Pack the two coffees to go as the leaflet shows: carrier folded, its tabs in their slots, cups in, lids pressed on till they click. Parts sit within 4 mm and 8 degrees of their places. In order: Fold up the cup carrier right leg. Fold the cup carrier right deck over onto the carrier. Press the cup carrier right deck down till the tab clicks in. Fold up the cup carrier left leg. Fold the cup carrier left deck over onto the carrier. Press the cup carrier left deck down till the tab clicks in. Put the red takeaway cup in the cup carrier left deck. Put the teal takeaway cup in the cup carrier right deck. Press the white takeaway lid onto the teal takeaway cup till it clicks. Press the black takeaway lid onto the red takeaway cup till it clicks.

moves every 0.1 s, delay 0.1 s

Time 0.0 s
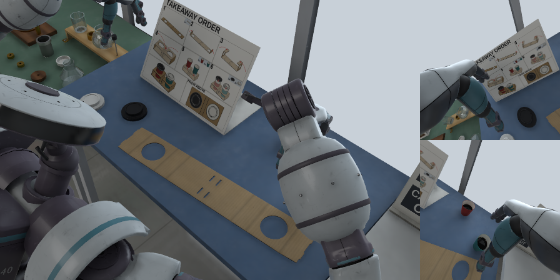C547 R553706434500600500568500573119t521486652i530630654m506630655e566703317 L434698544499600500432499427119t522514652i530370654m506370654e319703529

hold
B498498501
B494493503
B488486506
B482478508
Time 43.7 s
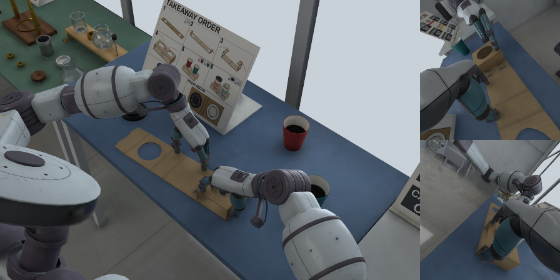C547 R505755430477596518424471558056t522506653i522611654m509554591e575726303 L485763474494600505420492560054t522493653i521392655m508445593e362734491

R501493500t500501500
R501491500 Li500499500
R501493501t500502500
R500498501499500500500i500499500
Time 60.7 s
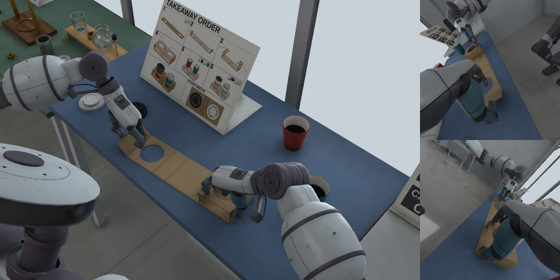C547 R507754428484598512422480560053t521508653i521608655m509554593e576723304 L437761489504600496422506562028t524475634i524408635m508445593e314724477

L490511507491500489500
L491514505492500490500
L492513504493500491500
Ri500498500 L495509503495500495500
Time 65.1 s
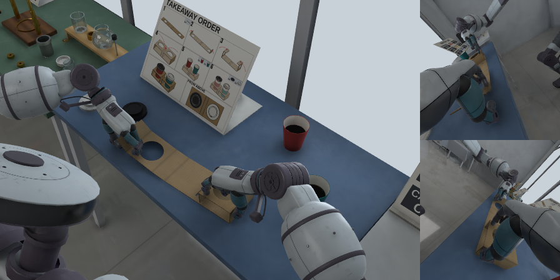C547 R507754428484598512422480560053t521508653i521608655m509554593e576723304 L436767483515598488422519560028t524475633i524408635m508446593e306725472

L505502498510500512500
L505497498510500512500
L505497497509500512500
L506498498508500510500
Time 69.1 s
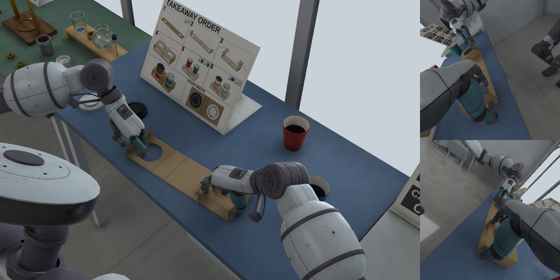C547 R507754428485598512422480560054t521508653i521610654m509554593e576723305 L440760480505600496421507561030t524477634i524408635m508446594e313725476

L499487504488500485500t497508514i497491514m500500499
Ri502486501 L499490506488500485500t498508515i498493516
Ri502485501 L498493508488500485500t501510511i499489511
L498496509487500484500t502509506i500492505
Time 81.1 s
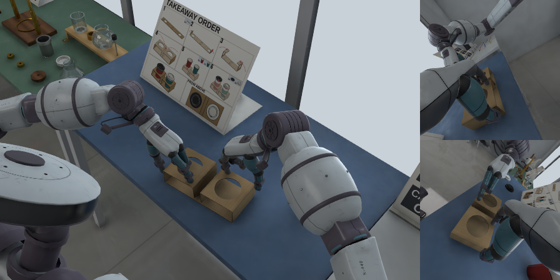C547 R522750446508600495421509560053t521508653i521608654m509554593e576714332 L475755452523596484422528556055t521493653i522391655m508446591e335734485

L501504501
hold
hold
L500499501
Ri501505501 L500495501
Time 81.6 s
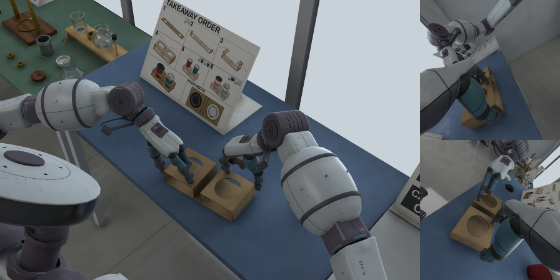C547 R522750446508600495421509560053t521508653i521608654m509554593e576714332 L475755452524596484423529557055t521493653i522391655m508446591e335735485

L500492501
L500491501
L500494501
Ri500506499
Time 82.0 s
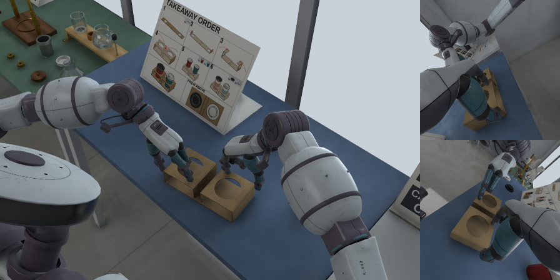C547 R522750446507600495421509560053t521508653i521608655m509554593e576714332 L475752452523596484422528556054t521493653i522392655m508446591e336733485

Ri500507499
hold
Ri500506499 Lm500500502
hold
Lm500500502
L499500501
hold
L500501501
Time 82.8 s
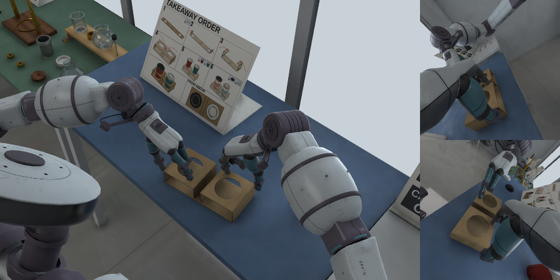C547 R522750446508600495421509560053t521508653i521608654m509554593e576714332 L474752452523596484422528556054t521493653i522392655m508446593e335733485

hold
hold
R499498500 L500492501
R499490501 L500482501
R500484502i501500500 L499474501500497501500e501487504
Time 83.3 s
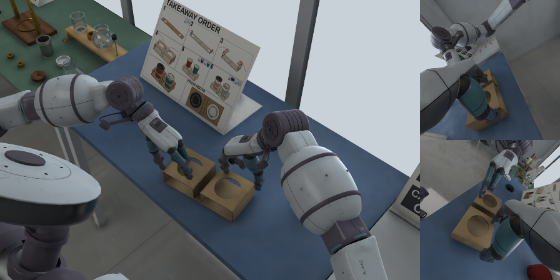C547 R521749446508599494421510560055t521508653i521613654m509554593e576714332 L475750453523596484422528556054t521492653i522392655m508446593e336733485

R502483502i500496500 L496470502500494501500e497481504
R506483506i500495500e500489507 L490466510501490502500
R509484510500501500500e499489510 L483466519501487502500
R512486515500507500500e499491508 L475474528500485502500
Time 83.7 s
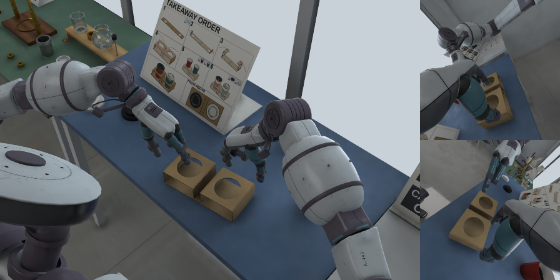C547 R523742448509599493421511560053t521508653i522609654m509554593e576711335 L472736456522597487416526548054t521492653i522392655m508446593e334726487

R514491517501513500500e500494503 L469486533500485502500
R515495518502517500500 L467494536501485502500
R516497518502519500500 L468498536501485503500
R517498518502519500500 L470501534501485503500
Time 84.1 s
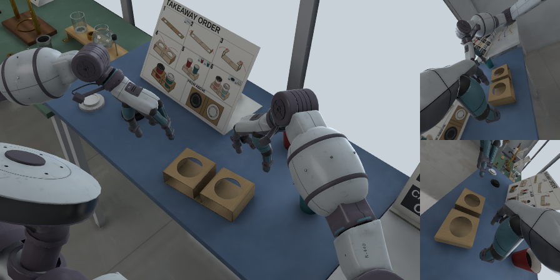C547 R529738455507599493434510575053t521508653i522609654m509554593e576708337 L459731470522597493407523528054t521492653i522392655m508446593e318717481

R517499519502519500500 L473502531501485503500
R517500519502519500500 L480503522501485503500
R516500518502519499500e500494501 L487503514501485502500
R517501518503519499500e500493501 L495503506501491501500
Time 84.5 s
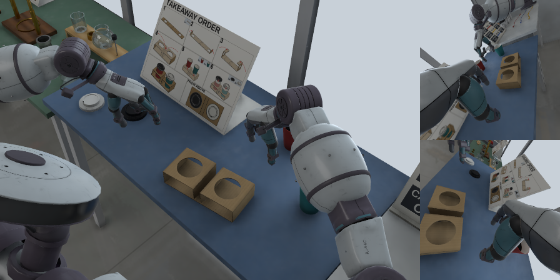C547 R536738463505600493457509590053t521508653i522609654m509554593e575707338 L449732481519598498402519507054t521492653i522392655m508446593e306711474

R516500518503519499500 L498501502501497501500
R516501519502519500500
R516501519502519500500
R516501519502519499500
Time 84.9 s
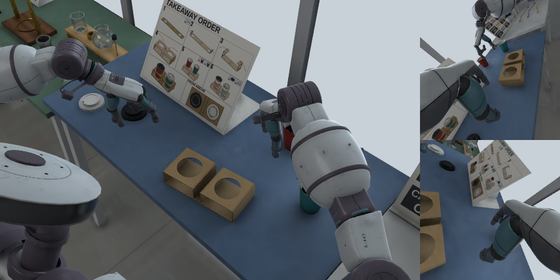C547 R544738472502600494487506599053t521508653i522609654m509554593e575704342 L448732483518598500402518501054t521492653i522392655m508446593e304710473

R516500518503519499500
R516500518503519499500
R517500518502519500500e497495512
R516500519502519500500e496494514
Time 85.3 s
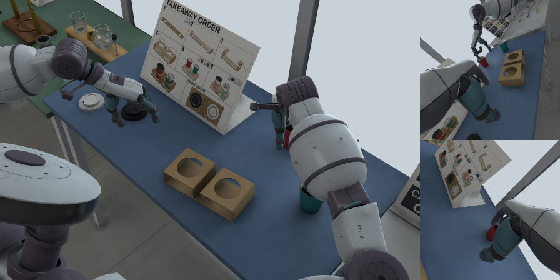C547 R550738479501600496512504599053t521508653i522609654m509554593e574704345 L448732482518598500402518502054t521492653i522392655m508446593e304710473

R516500519502519499500e495495516
R515500518502518499500e495497516
R516501518502518499500e494497518
R515501517502516499500
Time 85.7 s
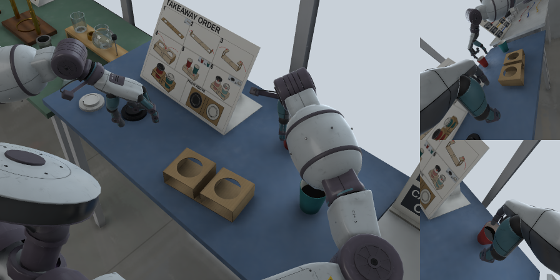C547 R556738487500600498538502592053t521508653i522609654m509554593e572702352 L448732482518598500402518502054t521492653i522392655m508446593e304710473

R513500515501513499500
R510501511
R507500508501502499500
R503500504
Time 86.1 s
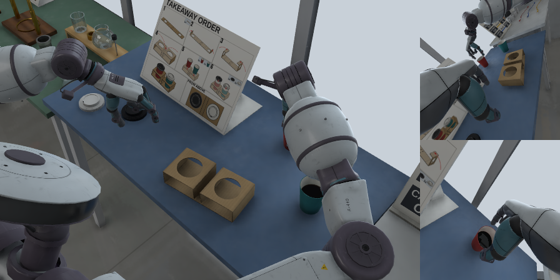C547 R562738493500600499551501586053t521508653i522609654m509554593e569701358 L448732483518598500402518502054t521492653i522392655m508446593e304710473

hold
hold
hold
hold
hold
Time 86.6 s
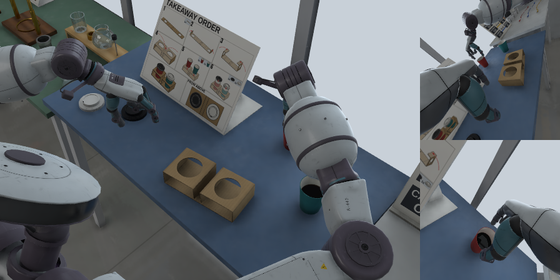C547 R562738493501600500552500586053t521508653i522609654m509554593e569701359 L448732483518598500402518502054t521492653i522392655m508446593e304710473

L500500499
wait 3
Rt500499500i500501501m500500501
Rt500495500i502506501m499501511
Rt500491501i505510501m498518542
Rt501486500i506517499m497545556
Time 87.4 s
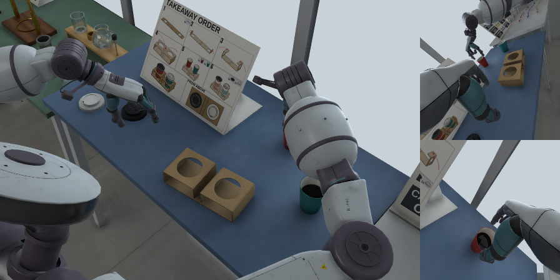C547 R562738493501600500552500586058t521505653i523613655m508554600e569701358 L448732482518598500402518502054t521492653i522392655m508446593e303710473

Rt501488500i506511500m498571546
Rm499559520
Rt500493498i502504499
Rm500511499
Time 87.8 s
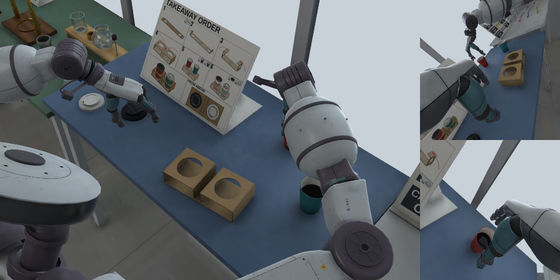C547 R562738493501600500552500586113t522491653i529625655m505624655e569701358 L448732482518598500402518502054t521492653i522392655m508446593e303710473

Rt499496499
hold
hold
hold
R501504499t500507501i500497501m500497500
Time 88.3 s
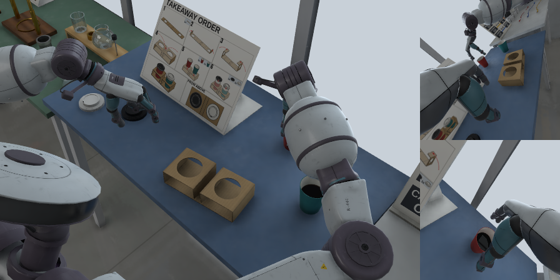C547 R562738493501600500552500586119t521486652i530630653m505630654e569701358 L448732482518598500402518502054t521492653i522392655m508446593e303710473

R501510498t500511501i500494501m500494500
R501516499t500513501i500491501m500491500
R501518500t500511500i500490500m500490500
R501517500t500511500i500490500m500489500
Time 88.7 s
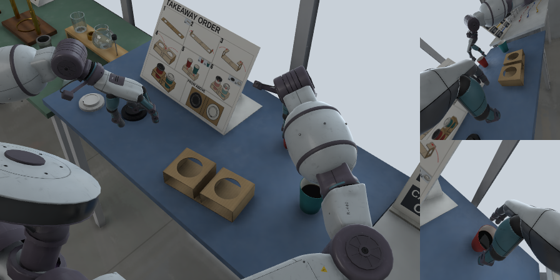C547 R562743493501600500552500586103t522499653i530621655m506622654e569703358 L448732482518598500402518502054t521492653i522392655m508446593e303710473

R500515499t500511500i500490500m500489500e501504498
R500513499t500511500i500490500m500489500
R500509500t500511500i500490500m500489500
R500506500t500511500i500489500m500489500
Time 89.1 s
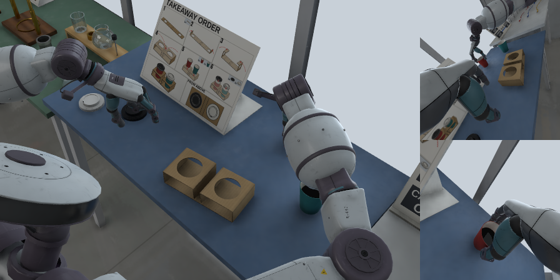C547 R563749493501600500552500586076t522512653i529608655m506608654e570706357 L448732482518598500402518502054t521492653i522392655m508446593e304710473

Rt500509500i500489500m500489500
Rt500499500i501500500m501500500
Rt500504500i500499500m500501500
Rt500509499i500497499m500500499
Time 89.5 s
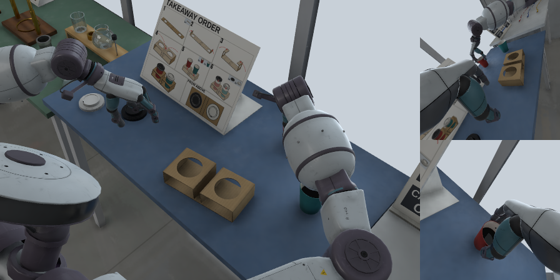C547 R563749493501600500552500586069t522514653i530603655m506604655e570707357 L448732482518598500402518502054t521492653i522392655m508446593e304710473

Rt500510499m500498499
Rt501511499i500493500m500495499
Rm500494500
Ri500492500
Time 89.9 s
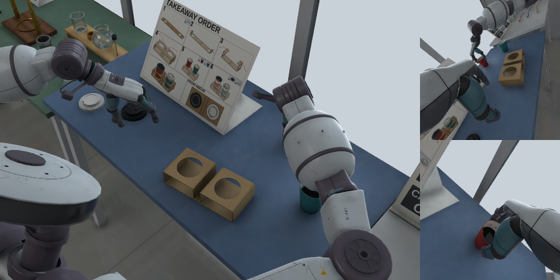C547 R563750493501600500552500586067t521516653i530603654m506604654e570707357 L448732482518598500402518502054t521492653i522392655m508446593e304710473

hold
R500499500
R500494500
R499487500
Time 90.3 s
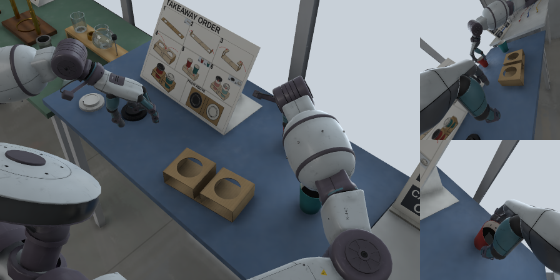C547 R563749493501600500552500586067t522516653i530603655m506603655e570707357 L448732482518598500402518502054t521492653i522392655m508446593e304710473

R499479500
R497473499
R490467496e500482501
R481465493499499500500e500480500
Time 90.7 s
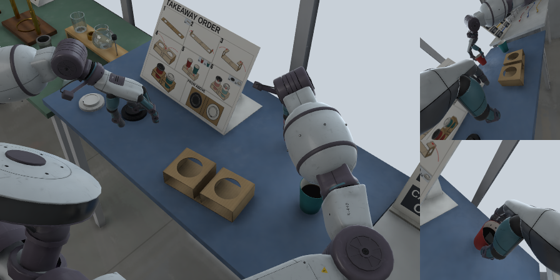C547 R561739492501600500552500586067t522516653i530603655m506603655e570702357 L448732482518598500402518502054t521492653i522392655m508446593e304710473

R470471488500497500500e502486495
R460482483500496500500e503493492
R456493480499496500500e503497492
R455497481499496501500e502498494
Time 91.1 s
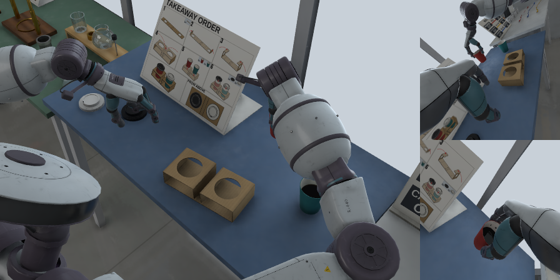C547 R548730487501600500548499588067t522516653i530603655m506603655e570698356 L448732482518598500402518502054t521492653i522392655m508446593e304710473

R454500481499495501500e502500495
R454500481499495501500e501500498
R453501480499496501500
R453499480500496501500
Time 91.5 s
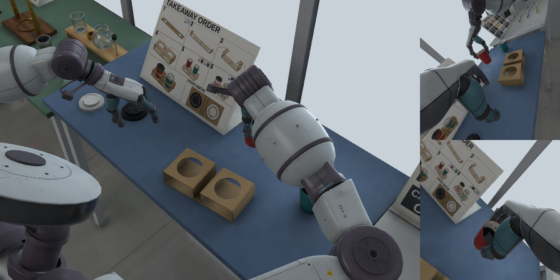C547 R529730478501600500542500591067t522516653i530603655m506603655e571697354 L448732482518598500402518502054t521492653i522392655m508446593e304710473

R453499480500495500500e498497504
R454500481499495500500e497495507
R453500481499495501500e497496508
R454501481499496501500e496499511
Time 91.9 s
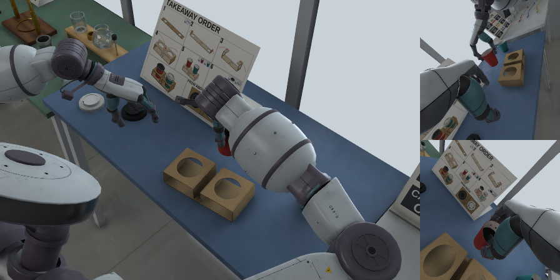C547 R509730469501600500536499593067t522516653i530603655m506603655e571697355 L448732482518598500402518502054t521492653i522392655m508446593e304710473

R456500482499496501500e495499513
R459501483499495501500e495498512
R466502486499495501500e496499510
R474503489500496500500e496501509
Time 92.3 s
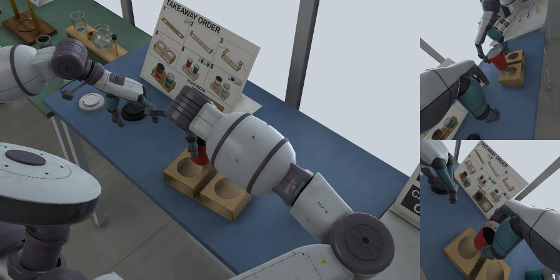C547 R489730461500600500529500596067t522516653i530603655m506603655e568696361 L448732482518598500402518502054t521492653i522392655m508446593e304710473

R484505493e498501505
R492505496
R497503498
R499501500499500501500
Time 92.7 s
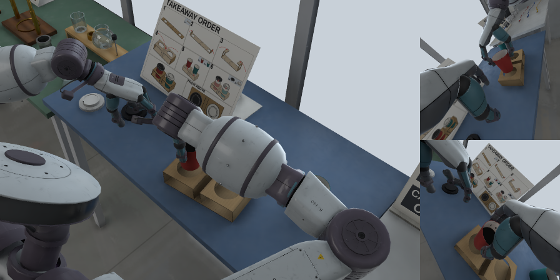C547 R485732459500600500527500596067t522516653i530603655m506603655e567696362 L448732482518598500402518502054t521492653i522392655m508446593e304710473

hold
hold
hold
R500505499
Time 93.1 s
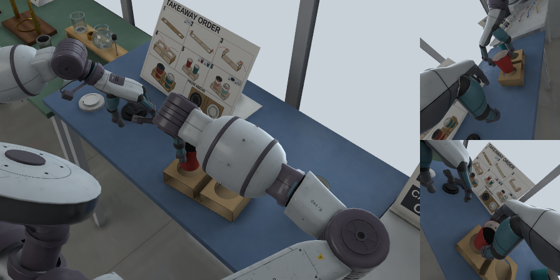C547 R484732459499600499527501596067t522516653i530603655m506603655e567697362 L448732482518598500402518502054t521492653i522392655m508446593e303710473

R500512500
R500518500
R500520501
R499521500
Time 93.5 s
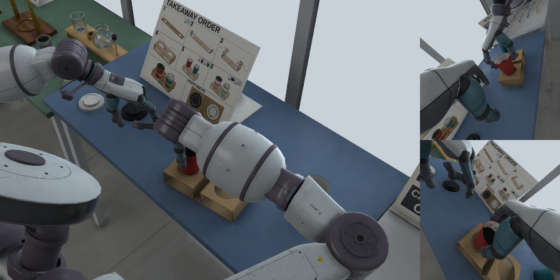C547 R484738459499600499527501596067t522516653i530603655m506603655e568700362 L448732482518598500402518502054t521492653i522392655m508446593e303710473

R500520500
R500517500e501507498
R500513500
R500509500
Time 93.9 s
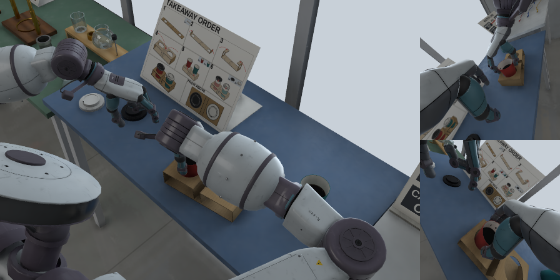C547 R484746459499600499527501596067t522516653i530603655m506603655e568705362 L448732482518598500402518502054t521492653i522392655m508446593e303710473

R500507500
R500505500
R499503499t500508499i499495500m501497499
R499502499t500503500i500498500m500499500
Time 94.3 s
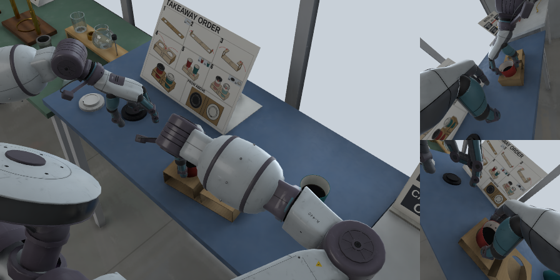C547 R484749459500600500527501596067t522516653i530602655m506603655e568706361 L448732482518598500402518502054t521492653i522392655m508446593e304710473

R500502500t500499500i500501500m500501500
hold
Ri500501500m500501500
Rt500499500i500501500m500501500
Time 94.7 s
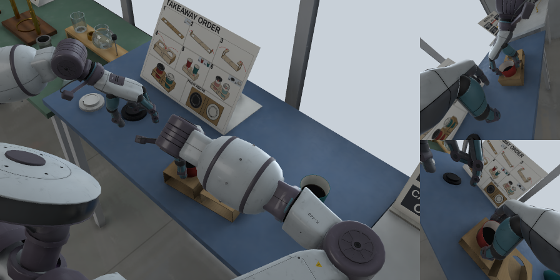C547 R484749459499600499527501596070t522514653i530604655m506604655e568707361 L448732482518598500402518502054t521492653i522392655m508446593e304710473

Rt500497500i500504500m500503500
Rt500492500i500507500m500507500
Rt499489500i500509500m500509500
Rt499490500i500508500m500509500
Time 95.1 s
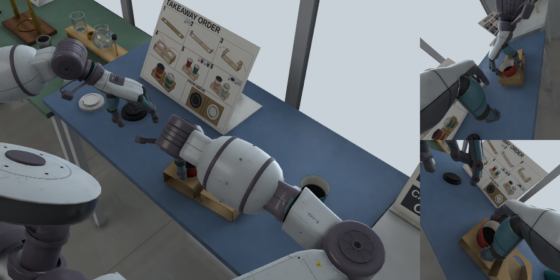C547 R484749459499600499527501596080t522509653i530609655m506609655e568707361 L448732482518598500402518502054t521492653i522392655m508446593e304710473

Rm500505500
Ri500502500
hold
hold
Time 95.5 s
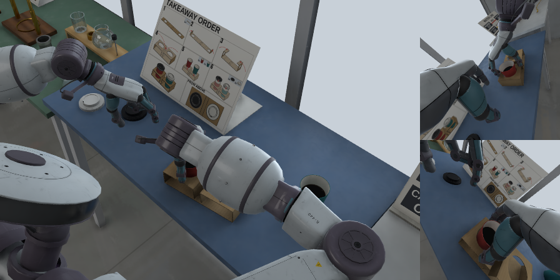C547 R484749459499600499527501596094t521501653i530615655m506615655e568707361 L448732482518598500402518502054t521492653i522392655m508446593e304710473

R500493500
R500486500
R500479500
R501476499e500484501
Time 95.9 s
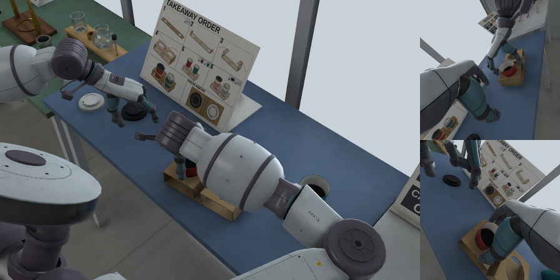C547 R484745459499600499527501596094t521501653i530615655m506615655e568705362 L448732482518598500402518502054t521492653i522392655m508446593e304710473

R508475497e503484494
R519478495e507486483
R534484490500502500500
R547490486500504500500
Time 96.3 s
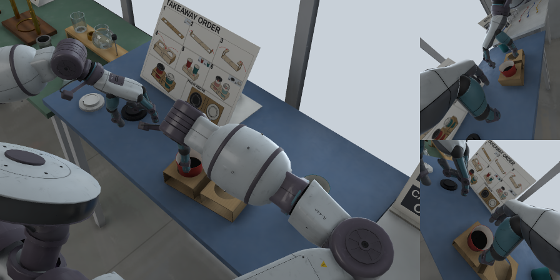C547 R490736458500600500527501596094t521501653i530615655m506615655e569699359 L447732482518598500402518502054t521492653i522392655m508446593e303710473

R552497484500506500500
R553499485500508500500e512501457
R552500485500508500500e510500458
R552499485500508499500e508500460
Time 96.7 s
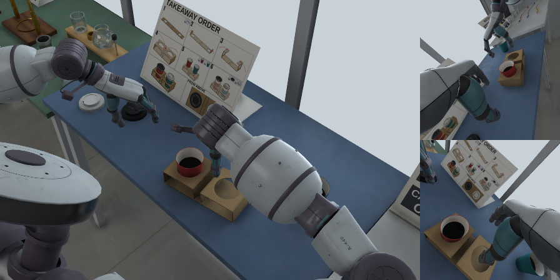C547 R512734451499600500537500593094t521501653i530615655m506615655e575700341 L448732482518598500402518502054t521492653i522392655m508446593e303710473

R552500484500508499500e506501461
R552500484500508499500e505500461
R552500484500508500500e503501464
R552500485500508500500e502501466
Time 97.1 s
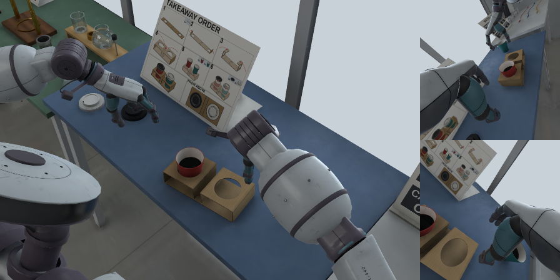C547 R534734445500600500547500588094t521501653i530615655m506615655e578700324 L448732482518598500402518502054t521492653i522392655m508446593e303710473

R552500485500508500500e501500468
R552501485500508499500e500501471
R549502486500508499500e499501476
R543504487500508499500e499502479
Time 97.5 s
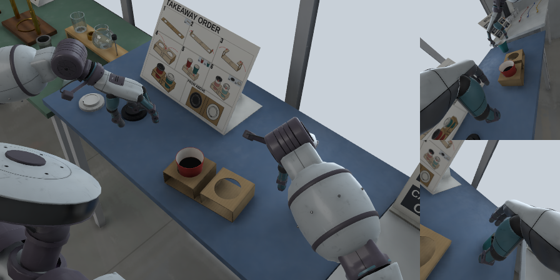C547 R556734439500600500557500582094t521501653i530615655m506615655e579700310 L448732482518598500402518502054t521492653i522392655m508446593e303710473

R530508491e499503486
R517510495500502499500
R508506498
hold
